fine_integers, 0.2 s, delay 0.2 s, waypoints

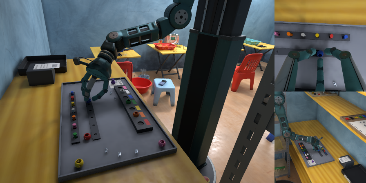R 486 -80 43, 41 -7 -91, -60 -77 -21, 28, tips 0 -23 152, 20 11 152, -19 11 152. Base. Camera 671 536 394, -50 -74 -46, -84 54 5
48635,-8020,4323,-28160,10228,-6493,2842,0,-2263,15223,1957,1130,15230,-1932,1115,15232,0,0,0

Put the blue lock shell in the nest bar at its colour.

48698,-7981,3145,-28163,10224,-6498,2831,0,-2238,15273,1940,1105,15221,-1970,1122,15245,-12,0,-3
